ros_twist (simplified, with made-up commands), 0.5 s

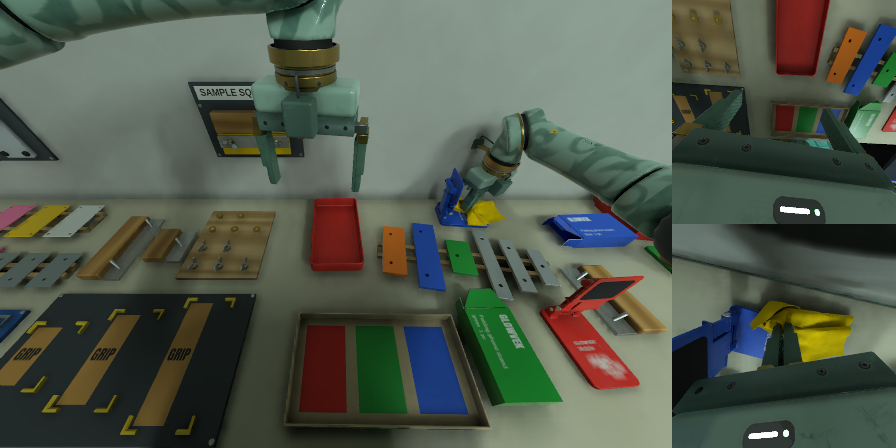R 676 -349 845, 10 6 -99, 43 -90 -1, 3. L 486 35 1056, 0 0 -100, -15 -99 0, 110. Base. Camera 210 1 1237, 71 1 -71, 1 -100 0

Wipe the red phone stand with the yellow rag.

right_twist: {linear: {x: -0.026, y: 0.009, z: 0.000}, angular: {x: 0.00, y: 0.00, z: 0.00}}
right_gripper: {position: 0.006}
left_twist: {linear: {x: 0.000, y: 0.000, z: 0.000}, angular: {x: 0.00, y: 0.00, z: 0.00}}
left_gripper: {position: 0.110}
cmd_vel: {linear: {x: 0.000, y: 0.000}, angular: {z: 0.000}}
